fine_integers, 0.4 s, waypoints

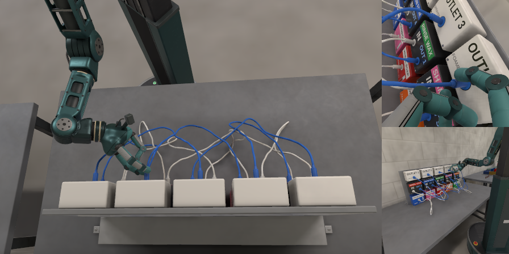R 284 442 1050, -5 94 -34, 96 14 24, 34, tips 0 29 106, 20 12 152, -20 12 152. Base. Camera 244 693 1799, -16 -30 -94, -69 72 -11
28371,44205,104985,-12418,-17082,-11435,3407,0,2939,10593,2027,1170,15220,-2009,1160,15246,0,0,0

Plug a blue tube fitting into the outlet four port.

26698,37766,106934,-12237,-17246,-11781,3450,0,2929,10599,2039,1164,15150,-2038,1184,15258,-1,0,-1
